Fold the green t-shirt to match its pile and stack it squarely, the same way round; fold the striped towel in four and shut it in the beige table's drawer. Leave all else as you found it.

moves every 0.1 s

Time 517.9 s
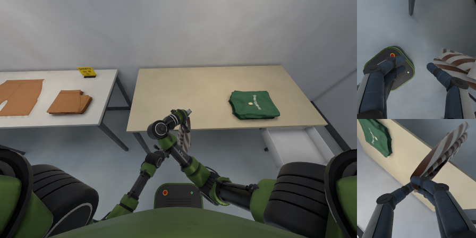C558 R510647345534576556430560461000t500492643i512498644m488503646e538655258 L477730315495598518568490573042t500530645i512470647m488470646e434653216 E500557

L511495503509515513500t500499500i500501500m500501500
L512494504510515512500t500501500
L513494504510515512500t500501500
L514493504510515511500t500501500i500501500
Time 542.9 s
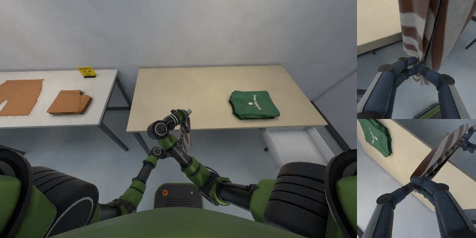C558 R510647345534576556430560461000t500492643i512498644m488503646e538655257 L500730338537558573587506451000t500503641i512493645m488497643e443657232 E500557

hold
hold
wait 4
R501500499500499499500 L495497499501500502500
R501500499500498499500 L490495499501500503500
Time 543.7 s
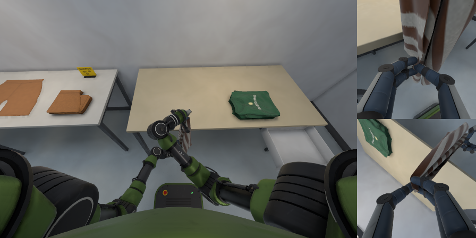C558 R511647345534576556431560460000t500492643i512498644m488503646e538655257 L499729338536558573587507451000t500503641i512493645m488497643e443657232 E500557

R501500499501497499500 L486494499502501504500
R501500499501496499500 L484494499501501505500
R502500499501496499500 L482493499502501506500
R503501499501496499500 L481493499502501506500
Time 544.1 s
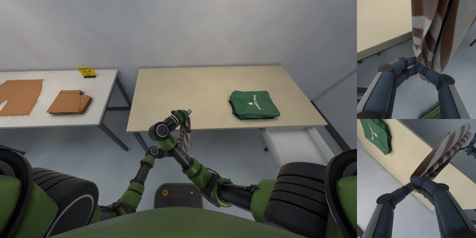C558 R511647345532575558433561458000t500492643i512498644m488503646e540655256 L494727338534558574586513450000t500503641i512493645m488497643e443657230 E500557

R503501499501496498500 L480493500502502506500
R503502498501495498500 L480493499502502507500
R504502499501495498500 L479492500502502507500
R504502499501495499500 L479491499502502507500
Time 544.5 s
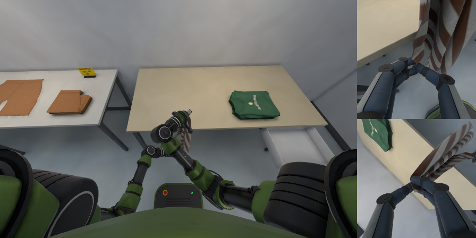C558 R512648345531574560437563455000t500492643i512498644m488503646e542656254 L487725338532559574583520448000t500503641i512493645m488497643e443657227 E500557

R505502499501495499500 L479490500502502508500
R505503499502495499500 L479490500502502508500
R506503498502494498500 L479489500502502509500
R507504498502494498500 L479489500502502508500
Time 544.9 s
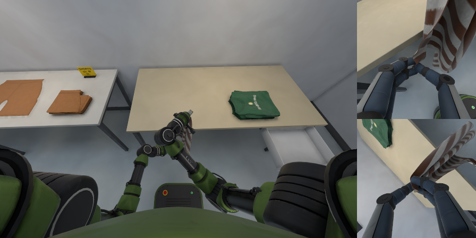C558 R513649345528572563441565452000t500492643i512498644m488503646e546657251 L480722339528560575580529447000t500503641i512493645m488497643e444656225 E500557

R507504499501494498500 L479487500502502509500
R508505499501494498500 L479487500502502509500
R508505499501494498500 L480486500503502509500
R508505499502494498500 L482486500503502509500
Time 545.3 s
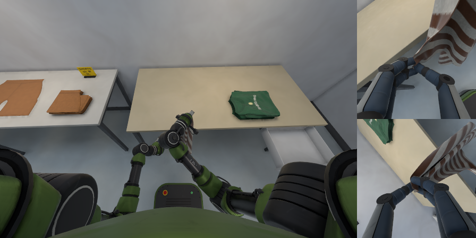C558 R516651345525571565445566449000t500492643i512498644m488503646e550658248 L472718339524561576575538445000t500503641i512493645m488498643e446656223 E500557

L487490500
R503501498501497499500
hold
L500499499
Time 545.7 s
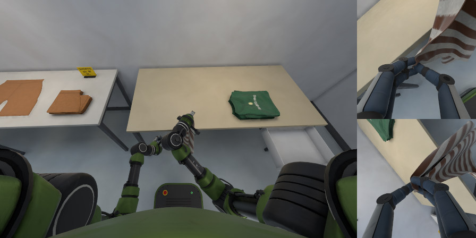C558 R516652345524570567448568448000t500492643i512498644m488503646e553658245 L470716339522561576573542445000t500503641i512493645m488498643e446656222 E500557

hold
hold
hold
hold
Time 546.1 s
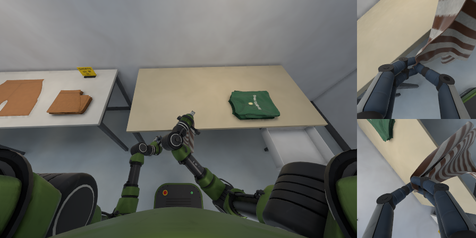C558 R516652345524570567448568448000t500492643i512498644m488503646e553658245 L470716339522561576573542445000t500503641i512493645m488498643e446656222 E500557

hold
hold
hold
hold
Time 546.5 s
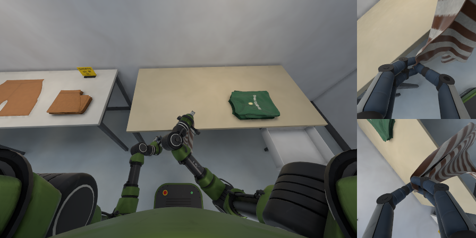C558 R516652345524570567448568448000t500492643i512498644m488503646e553658245 L470716339522561576573542445000t500503641i512493645m488498643e446656222 E500557

hold
hold
hold
hold
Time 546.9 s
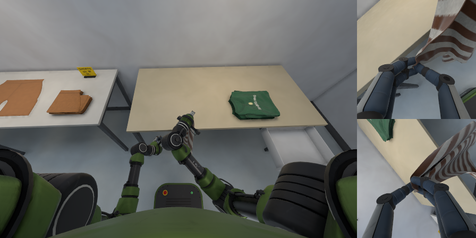C558 R516652345524570567448568448000t500492643i512498644m488503646e553658245 L470716339522561576573542445000t500503641i512493645m488498643e446656222 E500557

hold
hold
hold
hold
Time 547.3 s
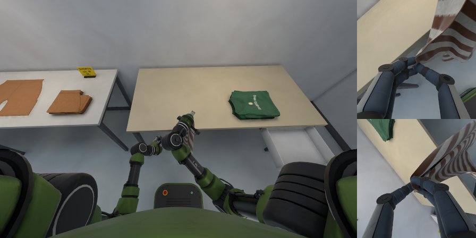C558 R516652345524570567448568448000t500492643i512498644m488503646e553658245 L470716339522561576573542445000t500503641i512493645m488498643e446656222 E500557

hold
hold
hold
hold
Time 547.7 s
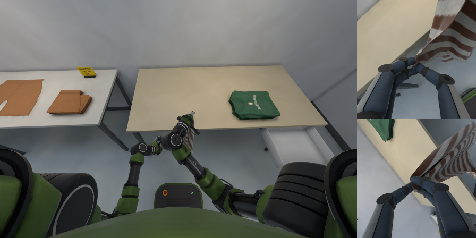C558 R516652345524570567448568448000t500492643i512498644m488503646e553658245 L470716339522561576573542445000t500503641i512493645m488498643e446656222 E500557

hold
hold
hold
hold
